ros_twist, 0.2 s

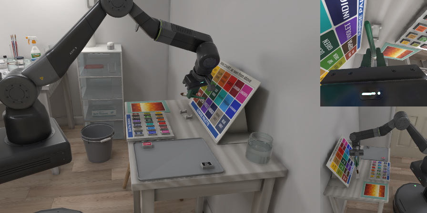R 693 -148 915, 13 50 -86, -99 10 -10, 13. Base. Camera 2 -936 1292, 51 77 -39, 83 -55 2

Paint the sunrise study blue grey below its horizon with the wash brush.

twist: {linear: {x: -0.005, y: -0.117, z: 0.125}, angular: {x: -0.62, y: 0.06, z: 0.33}}
gripper: {position: 0.007}
cmd_vel: {linear: {x: 0.000, y: 0.000}, angular: {z: 0.00}}
